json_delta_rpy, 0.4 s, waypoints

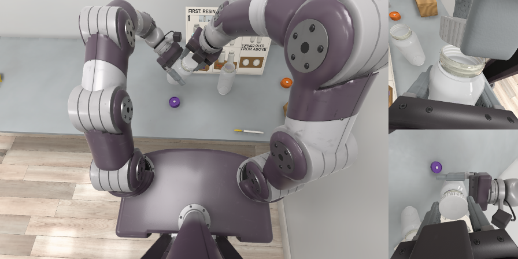R 447 28 306, 27 44 -86, 30 81 51, 54. L 461 47 212, -36 -65 -67, -86 50 -2, 70. Base. Head 2 68. Camera 1 2 771, 37 1 -93, 3 -100 0

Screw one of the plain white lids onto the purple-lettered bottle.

{"right": {"position": {"x": 3.6, "y": 2.3, "z": -7.4}, "rotation": {"roll": -0.2, "pitch": -0.8, "yaw": 0.5}, "grip": 0.47}, "left": {"position": {"x": -1.0, "y": 0.2, "z": 0.5}, "grip": 0.65}, "base": {"forward": 0.1, "left": -0.2, "turn_left": 0.0}}
